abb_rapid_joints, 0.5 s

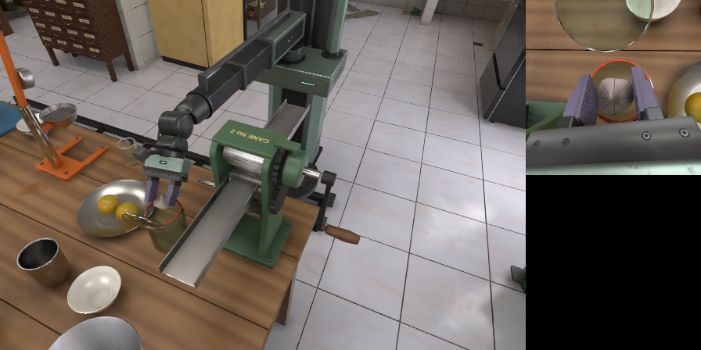R joints 1 163 163 13 -43 163, 909 12 171, 73 14 -67, 19 -98 0, 41. Torso joints 583. Base. Camera 1282 439 755, -66 -29 -70, -41 91 2
MoveAbsJ [1.0,162.6,162.6,12.8,-43.1,162.6], vmax, fine, tool0;
g_MoveTo 40.8;
Set_torso [583.3];
Set_base [0.0,0.0,0.0];

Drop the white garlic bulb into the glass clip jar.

MoveAbsJ [0.7,178.7,178.7,9.0,-52.8,165.6], vmax, fine, tool0;
g_MoveTo 54.8;
